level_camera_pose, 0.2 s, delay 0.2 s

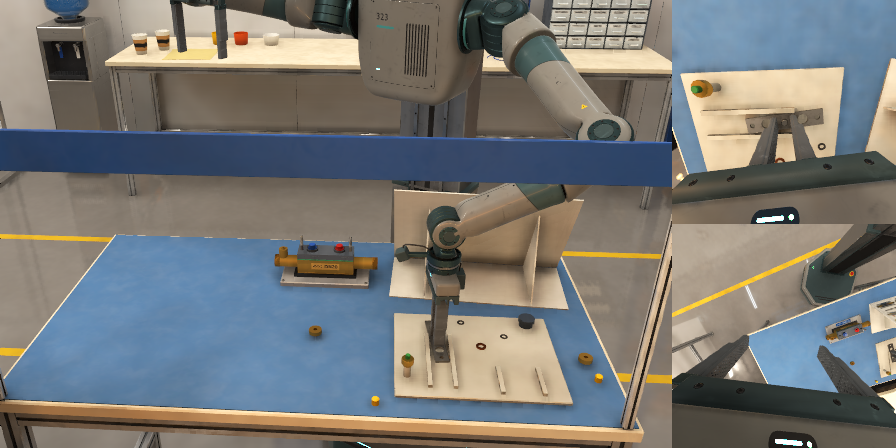R -340 370 1705, 0 100 0, 83 0 -55, 128. L 216 863 1175, 0 100 -1, -4 1 100, 23. Base. Camera 889, 0 45 89, 100 0 0
R415593676500600500583500445128 L554716544500600499496501600023 B500500500

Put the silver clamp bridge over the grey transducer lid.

L554716544500600500496500600008
